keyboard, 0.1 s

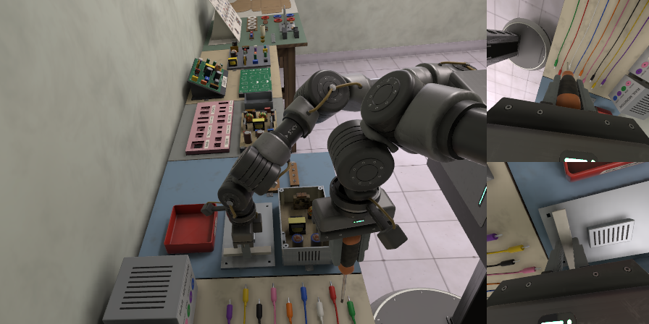R -64 748 603, 0 100 0, 2 0 100, 19. L 124 510 387, 0 100 0, -99 0 -14, 29. Camera 782, -6 61 79, 100 10 0

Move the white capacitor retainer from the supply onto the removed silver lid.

R> f3 x19 L> x29
